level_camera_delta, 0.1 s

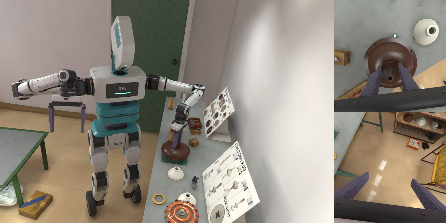R -402 704 995, 6 91 -41, -100 2 -8, 128. L 164 928 1272, 0 100 0, -51 0 -86, 47. Base. Camera 1024, 5 48 87, 99 -11 0

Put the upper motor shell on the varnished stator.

R500500500 L500500500500500500521 B500500500
